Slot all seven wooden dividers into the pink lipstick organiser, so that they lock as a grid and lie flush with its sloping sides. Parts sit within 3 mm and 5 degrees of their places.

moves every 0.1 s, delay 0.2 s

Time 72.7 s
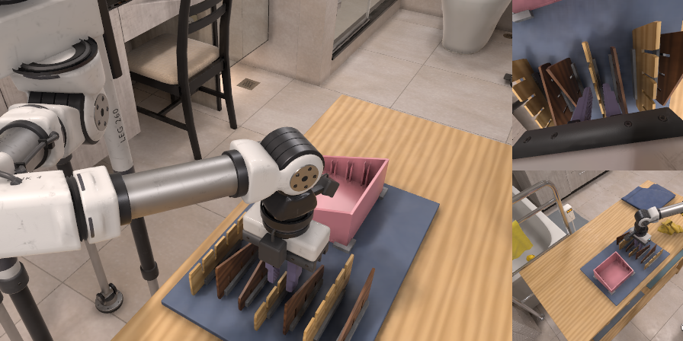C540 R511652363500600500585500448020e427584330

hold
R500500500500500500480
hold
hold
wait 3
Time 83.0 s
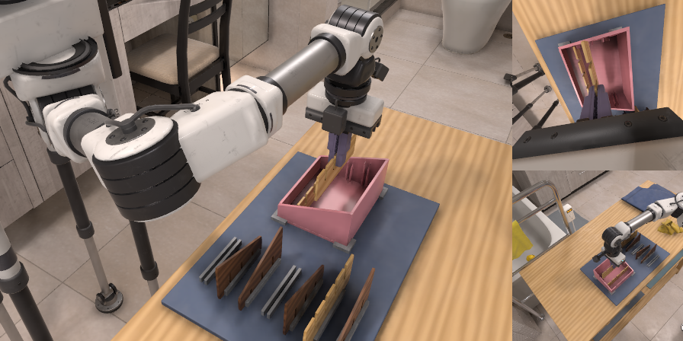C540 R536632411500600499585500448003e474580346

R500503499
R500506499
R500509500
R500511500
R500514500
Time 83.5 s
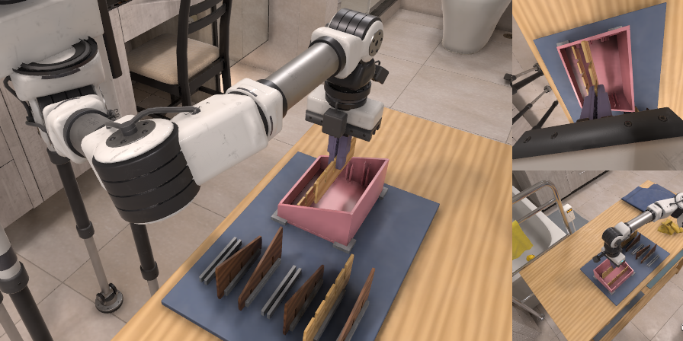C540 R536634411500600499585500448003e474581346

R500516500
R500517500
R500516500
R500516500
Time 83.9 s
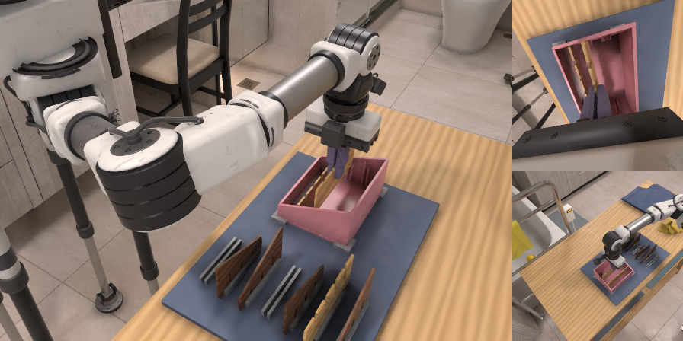C540 R536640411500600499585500448003e474584345

R500515500
R500514500
R500511500
R500507500
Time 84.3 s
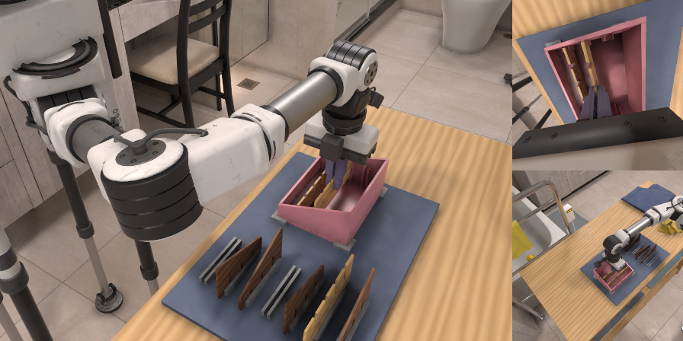C540 R536646411500600499585500448003e475587345

R500504500
hold
R500501499
hold
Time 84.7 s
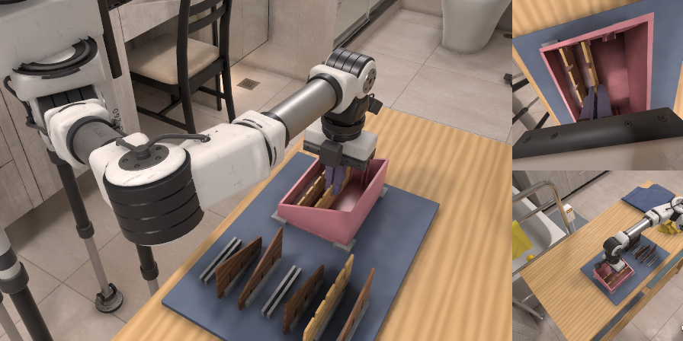C540 R536648411500600499585499448003e475587345

hold
R500501500500500500517
hold
hold
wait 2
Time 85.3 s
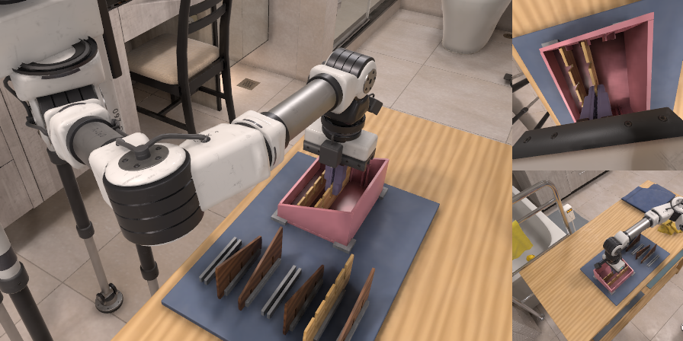C540 R536648411500600499585500448011e475587345

hold
R500496500
R500489500
R500480497
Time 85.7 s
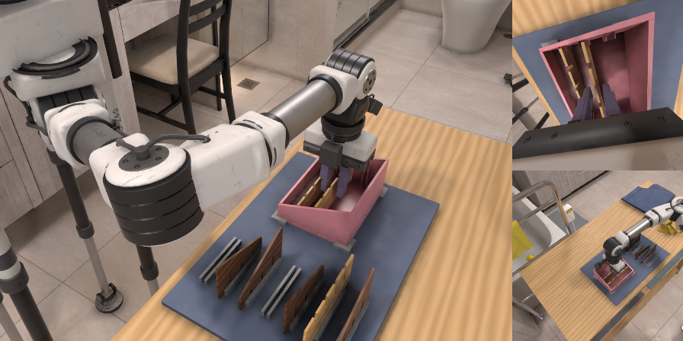C540 R536648411500600499585500448020e475587345

R499471491
R497470479
R494474464
R492484448
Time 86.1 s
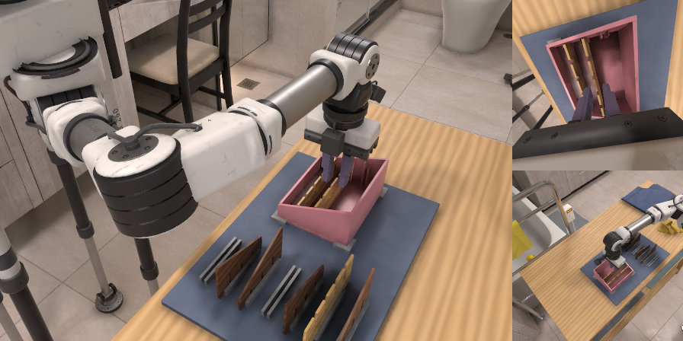C540 R535638408500600499585500448020e471583344

R490493437
R490499430
R489500427
R489501430
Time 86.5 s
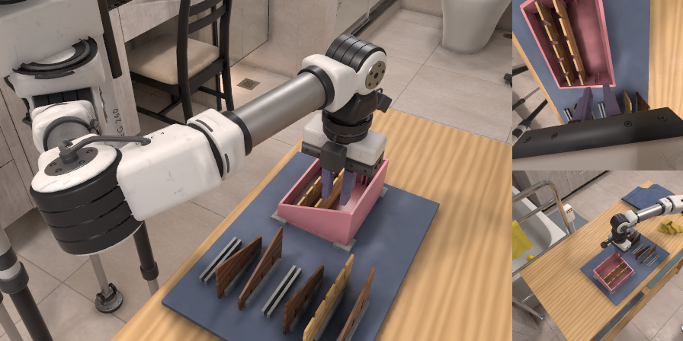C540 R532634384500600500585500448020e456584336

R490504436
R492505448
R495505463
R497503478
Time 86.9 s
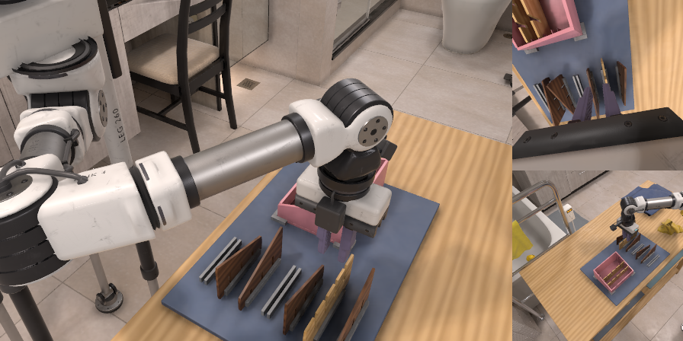C540 R528635358500600500585500448020e443588331

hold
hold
R500500500
hold
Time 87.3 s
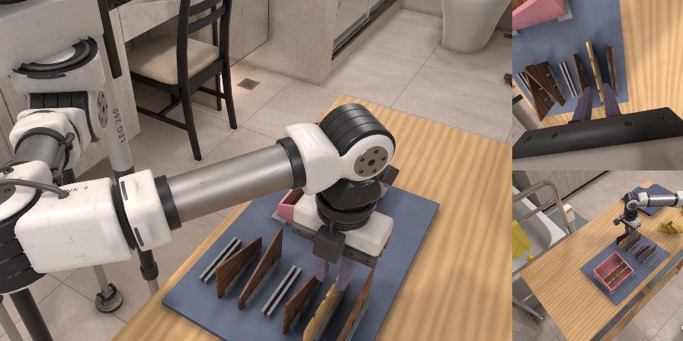C540 R527636353500600500585500448020e441588330

R500501500
R500506501
R500511500
R500518500
R500522499
